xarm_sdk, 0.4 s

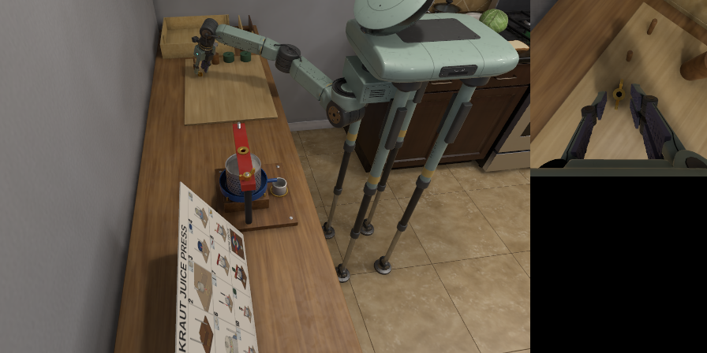R 775 -542 53, 25 -33 -91, -80 -60 0, 38. Base. Camera 709 1066 907, -11 -69 -71, -99 15 1
arm.set_servo_cartesian([774.8, -542.5, 52.9, -179.9, -24.2, -52.9])
arm.set_gripper_position(271)
base.move(0.0, 0.0, 0.0)

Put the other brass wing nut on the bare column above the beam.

arm.set_servo_cartesian([778.4, -547.0, 39.0, -179.9, -24.2, -53.0])
base.move(0.0, 0.2, 0.0)
